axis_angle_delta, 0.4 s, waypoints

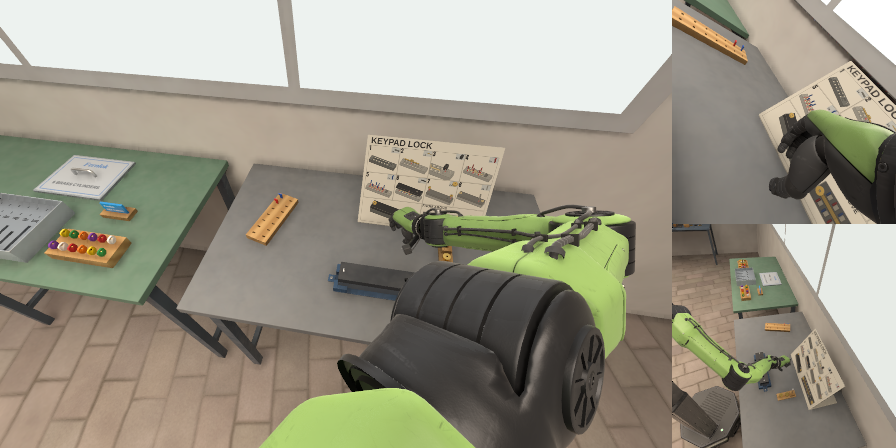R 325 -572 86, 6 -19 -98, 93 -34 12, 38, tips 15 21 124, 23 73 125, 6 73 125, -10 40 66. Base. Head -46 52. Camera 103 -55 796, 43 -45 -78, -72 -70 0

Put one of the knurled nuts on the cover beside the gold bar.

position: -15.2 -4.4 -2.2; rotation: 0.41 0.23 0.88 24.0; gripper: 3.8; thumb: 0.0 0.0 0.0; index: 0.0 0.0 0.0; middle: 0.0 0.0 0.0; ring: 0.0 0.0 -0.1
base: 0.0 0.0 0.0
